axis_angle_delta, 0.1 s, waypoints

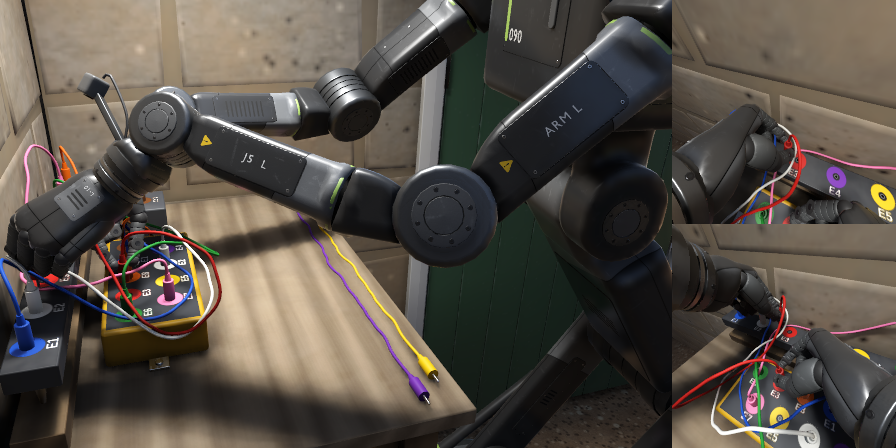R 606 7 104, -18 57 -80, 96 30 0, 3, tips 14 33 125, 16 58 126, 7 44 64, -10 42 57, -22 41 52. L 686 71 142, 44 -41 -80, -68 -73 0, 1, tips 15 -35 124, 16 -59 125, 7 -45 63, -10 -43 56, -22 -42 51. Base. Camera 465 724 460, -18 -90 -41, -98 19 2

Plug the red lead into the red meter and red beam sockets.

right position: 0.0 -0.1 0.1; rotation: 0.40 0.91 -0.10 0.1; gripper: 0.0; thumb: 0.1 0.8 -0.2; index: 0.1 -0.9 -0.3; middle: 0.0 0.0 0.0; ring: 0.0 0.0 0.0; little: 0.0 0.0 0.0
left position: 0.1 -0.4 0.0; rotation: -0.06 0.53 0.85 0.1; gripper: 0.0; thumb: 0.2 -1.5 -0.5; index: 0.2 1.5 -0.6; middle: 0.0 0.0 0.0; ring: 0.0 0.0 0.0; little: 0.1 0.1 0.0
base: -0.1 0.0 0.0
